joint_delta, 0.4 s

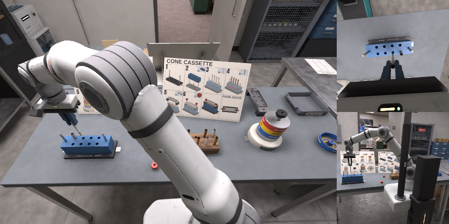R joints -53 35 78 0 67 56, 430 492 191, 0 -1 -100, 5 100 -1, 10. Torso joints 553. Base. Camera 3 146 684, 68 -4 -73, -6 -100 0

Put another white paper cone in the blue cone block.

R501503512501482498498 B500500500
